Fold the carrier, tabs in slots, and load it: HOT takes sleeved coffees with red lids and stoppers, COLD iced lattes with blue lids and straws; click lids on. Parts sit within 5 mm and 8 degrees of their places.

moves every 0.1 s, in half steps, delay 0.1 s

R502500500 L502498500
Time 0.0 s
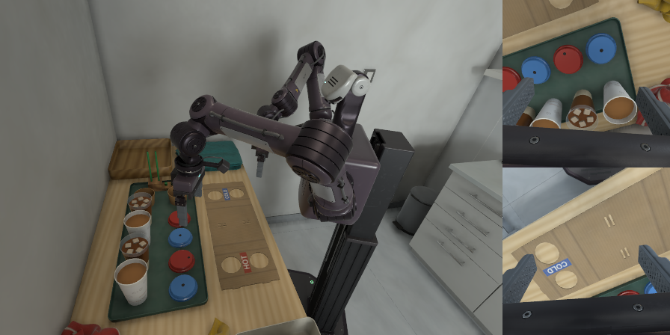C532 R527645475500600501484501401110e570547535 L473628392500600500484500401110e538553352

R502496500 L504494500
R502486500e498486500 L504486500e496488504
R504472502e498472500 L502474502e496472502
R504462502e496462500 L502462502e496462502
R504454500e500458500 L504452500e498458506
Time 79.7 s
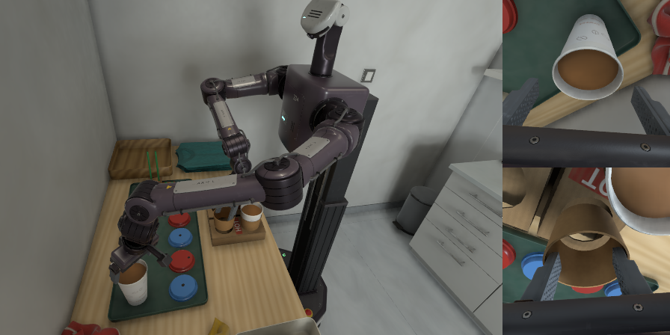C532 R494681440477594474575500434055e476586519 L434668371471594518449500414100e527580365

L503498504
hold
hold
hold
R500500504
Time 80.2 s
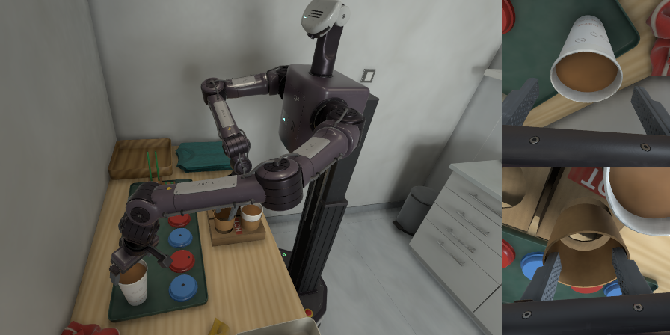C532 R494681440477594474575500434055e476586519 L434668371471594517449500414100e527580365

hold
L503496504
R501498503
hold
L503498504
hold
R502504501 L500508504
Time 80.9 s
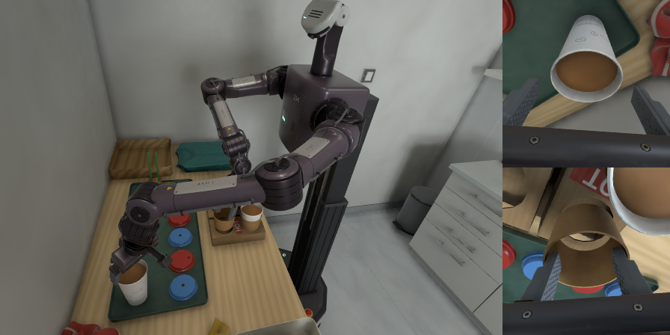C532 R493681440477594474575500434055e476586519 L434668371471594517449500414100e527580365

R504516502 L494524508
R505522503 L493532510
R502520501 L492530512
R502512501 L491526509
R503504504 L494524508
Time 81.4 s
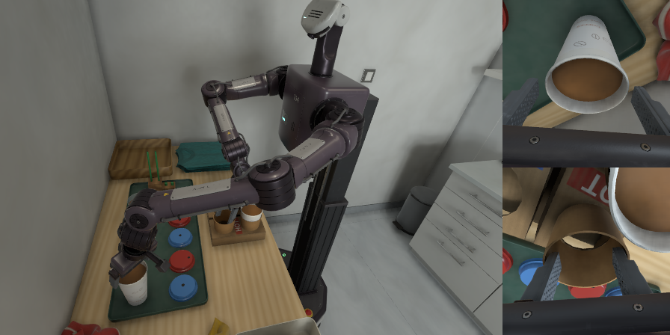C532 R494685440477594474575500434055e476589518 L431676373471594518449500414100e523584369

R503502504 L497518505
hold
hold
hold
hold
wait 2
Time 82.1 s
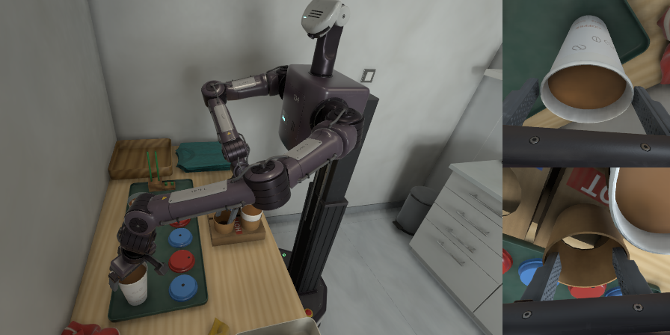C532 R494685440477594474575500434055e476589519 L431678373471594517449500414100e521586371

hold
R503502504501500498490 L504496502500500500480
hold
hold
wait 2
R501500503500500500496
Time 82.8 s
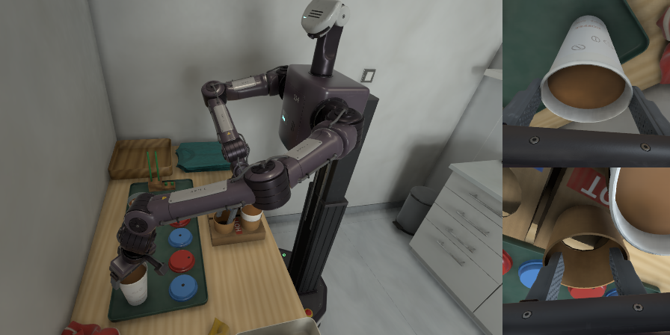C532 R494686440478594474575500434045e476589519 L431678373471594518449500414082e521586371

hold
hold
R501484503 L505486504e495488502
R499456502e493470501 L507462508
R478442505500498500500 L520446523
R442446510499496502500 L543450545
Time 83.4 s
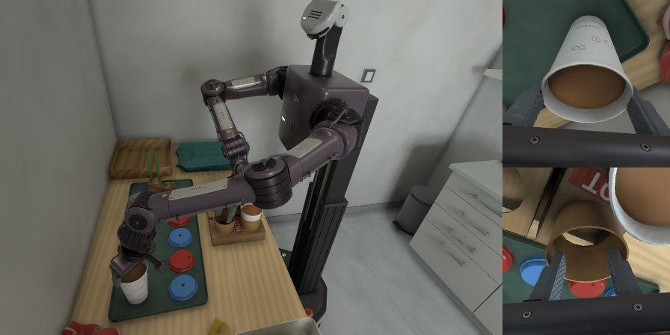C532 R493680440478594474576500434044e475584520 L431674374471594517449500414082e524581367

R412462518496494503500 L562460565
R392476517496492503500e492472558 L569462577
R385488518497492501500e496476545 L570464585
R385490518497494501500e499482535 L573466584
R385488518496494503500e501488525 L574464582
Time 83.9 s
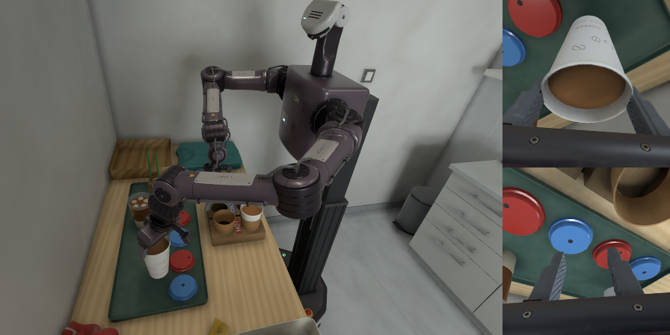C532 R466672444478593471579500439044e474576534 L448664393470594517449499414082e538578356

R387490519496492503500e501492516 L576464583
R387490519496492503500e500496509 L575466585
R387488519496494503500e500498496 L573464584
R387490519496494503500e499502484 L576466583
R390490516496492503500e500504473 L573466584
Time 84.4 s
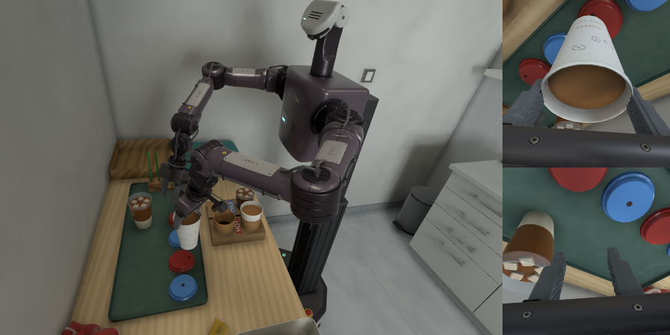C532 R433669448478592466583499445044e474574535 L469654415470594517449499414082e543576354

R408492516496494503500 L573466584
R431492514498496504500 L574466582
R460494510 L571470578
R485496504 L562476570e458488522
L547496554e464494525
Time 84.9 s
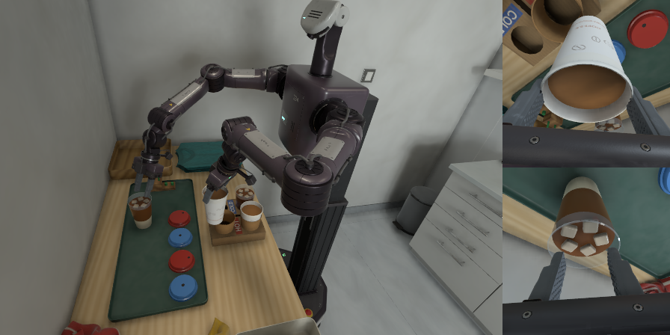C532 R413668451478591464586500449044e474576530 L488646436470594517449500414082e535574358

L529520532
L514524513
L505512503
hold
L504498502
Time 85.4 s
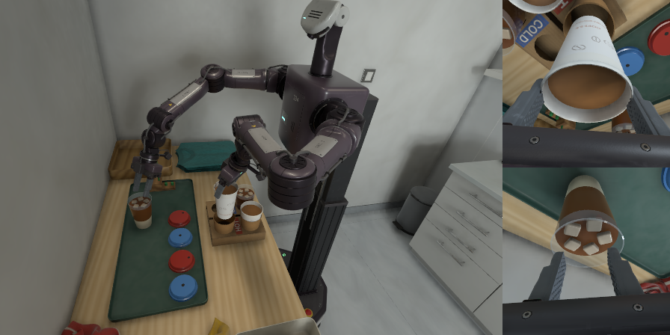C532 R413668451478591464586500449044e474576530 L493650442471594517449500414082e532576360

hold
hold
hold
R504498502
L500498500
hold
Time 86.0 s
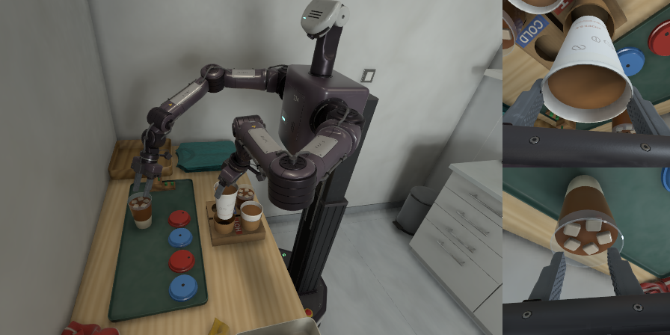C532 R413668451478591464586500449044e474576530 L493650442471594518449500414082e532576360

hold
R504498502
R504498502500500500540
R504498502500500500540
R504498502500500500540
R502498501500500500540
R502498501500500500537
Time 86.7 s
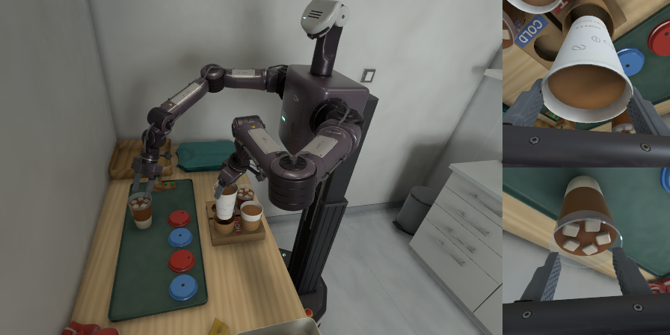C532 R414668451478591464586500449070e474576530 L493650442471594518449500414082e532576360

hold
hold
hold
R504500502 L503500504
R499514497 L504516502
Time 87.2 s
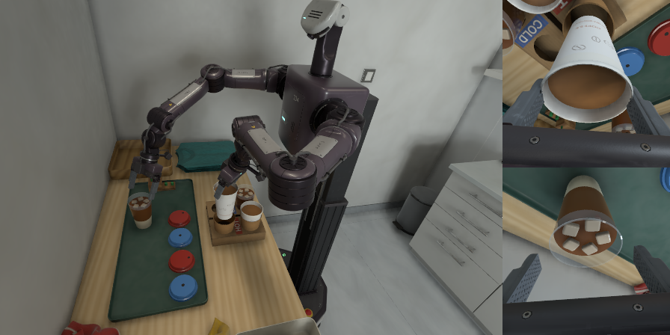C532 R414668451478591464586500449100e474576530 L493650442471594518449500414082e532576360

R497528492 L505534503
R498532490 L504546500
R496526489 L503552499
R497522492 L502554501
R499518493 L504554502e504526502
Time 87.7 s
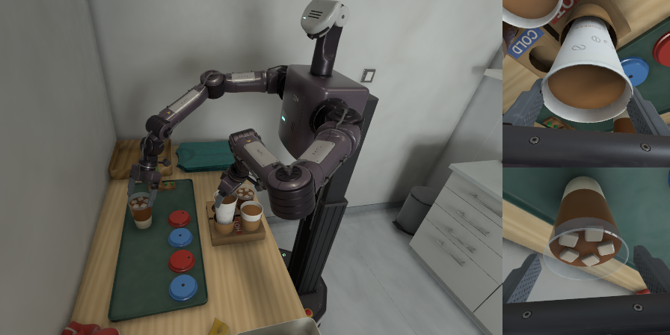C532 R412676448478591464586500449100e474581524 L493664442471594518449500414082e533584360

R502510496 L504552502e504522502
R502502501 L502548501e504522502
L504536502
L504524502
L502516501
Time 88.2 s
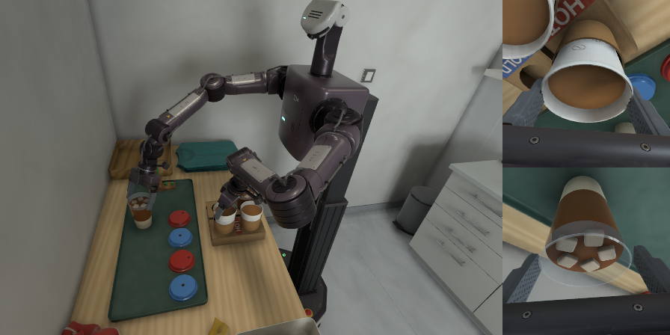C532 R411677447478591464586500449100e475583523 L493676442471594517449500414082e534589361

L502514501
hold
L504500502
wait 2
R503498504500500500480 L502500501500500500522
hold
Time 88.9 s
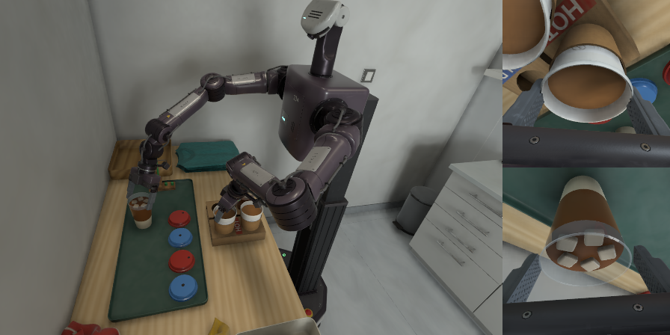C532 R411677447478591464586500449100e475582523 L493678442470594517449500414082e534590361

hold
hold
L501498503
hold
hold
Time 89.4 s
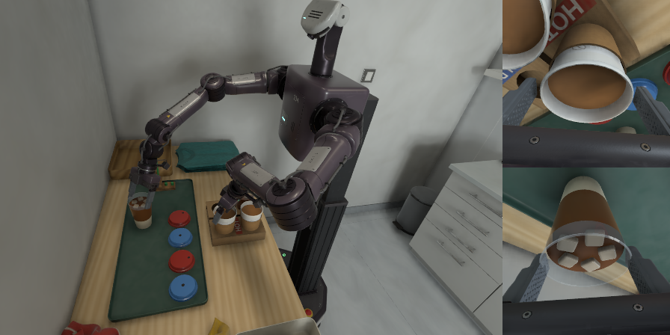C532 R411677447478591464586500449083e475582523 L493678442471594518449500414104e534590361

hold
R505486503
R508464502
R522452506e494468522
R550460515e497468547
R578470522e500476564 L504482502
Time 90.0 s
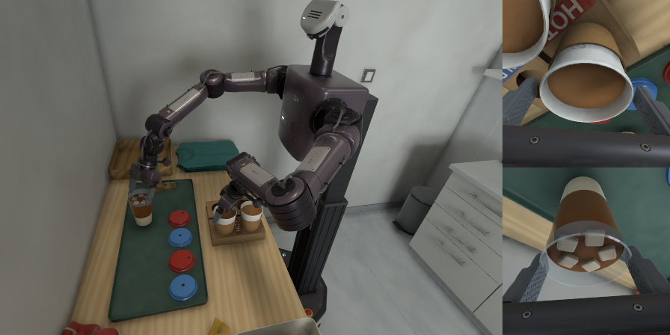C532 R415671448478591464586500448083e474577530 L493678442471594518449500414104e534590361

R594474525e503480568 L504454502
R602478527e505480564 L493434488499500497500
R603478525e507486559 L477432465496500494500
R603480525e509490551 L457456442493500488500
R605480526e510490545 L437500423488500483500
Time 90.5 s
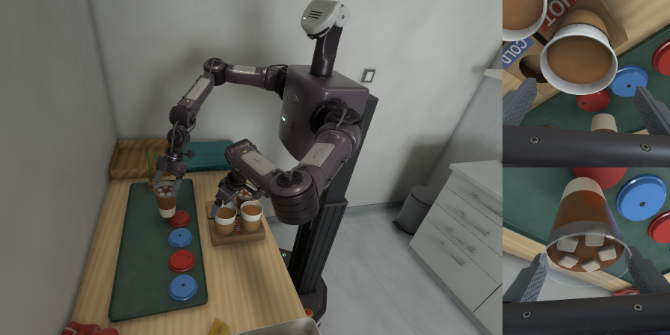C532 R441665455478591464586500448083e476571548 L489665437474595516449500414104e535581359

R604482528e511492541 L419530433487500481500
R602480527e510492534 L404538461486500478500
R601478526e509490527 L395538497486500478500
R603480529e510492525 L399542530487500481500
R600484528e507496519 L418558543489500486500e415514621
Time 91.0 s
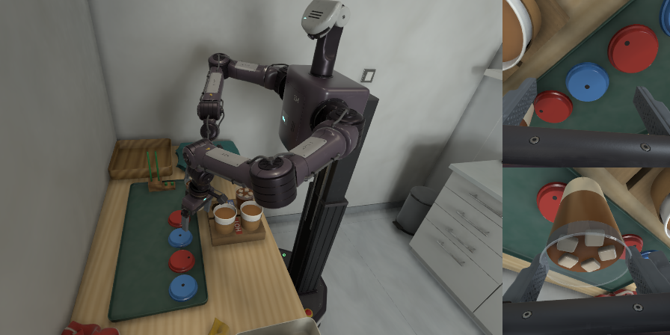C532 R469660462478591464586500448083e479569558 L464674426494600505449501414104e516582377

R589490523e504500511 L444584538493500492500e440532611
R567506517e499510502 L468590520495500496500
R539524506e499518497 L488576507
R518526500e498516499 L499550502e499522526
R505512498e500508500 L503522499e498514513
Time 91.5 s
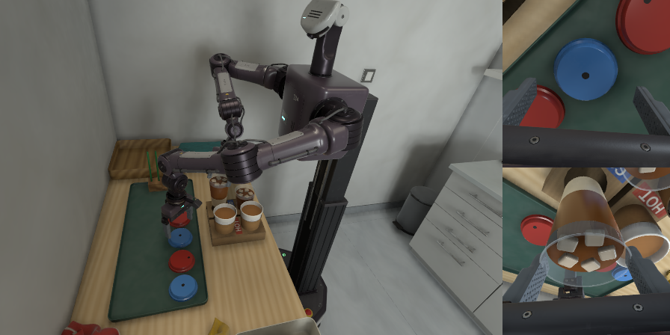C532 R486663467479591464586500448083e479572558 L453694433501600500449501414104e507591396

R503500499e501502503 Le500508504
Re500500500
R503496499499500502500
hold
hold
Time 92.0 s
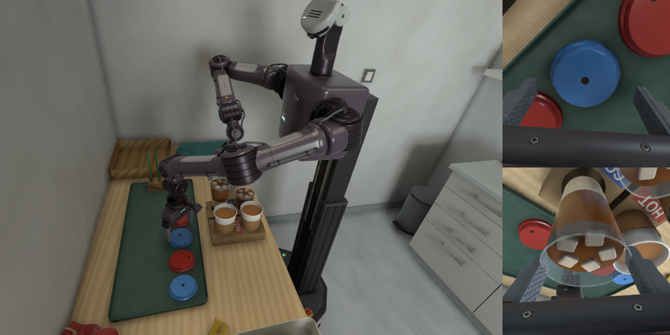C532 R486663467478591464586500448083e479572558 L453695433500600500449500414104e507591396

hold
hold
R504496497 L504498497
hold
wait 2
R502516501 L504514502
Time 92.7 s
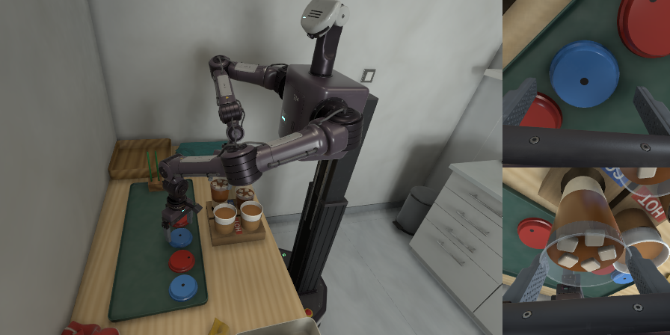C532 R486663467478591464586500448083e479572558 L453695432500600500449500414104e507591396

R504536502 L505530504
R504546502e500526496 L503534504
R502546501e500526496 L502528501
R504536500e498518495 L504524500
R504524500 L504522500
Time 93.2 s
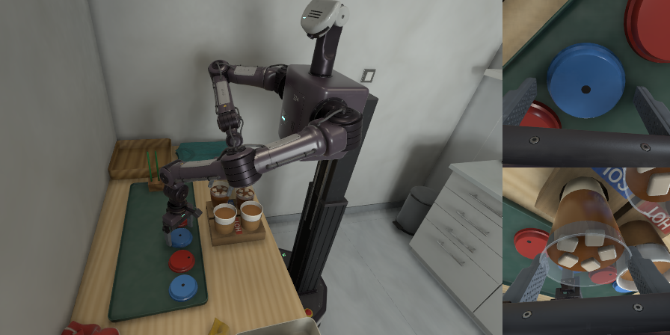C532 R486674467478591464586500448083e479579557 L453703433501600500449500414104e507596400

R504516500 L503512499
R503512499
R503506499
hold
R502502501
